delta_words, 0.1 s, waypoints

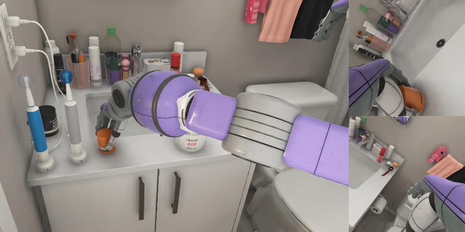R 407 173 672, 0 100 0, -27 0 96, 96, tips 15 -12 123, 21 106 124, 4 106 125, -13 107 122. L -148 456 608, -33 94 -9, 27 0 -96, 42, tips 15 -16 125, 21 -72 126, 4 -73 125, -12 -68 122. Camera 1347, 4 52 85, 100 -7 0

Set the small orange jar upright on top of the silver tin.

L right 1 up 7 tipaway 0 close 16t502481496i500508498m500505498r500500500
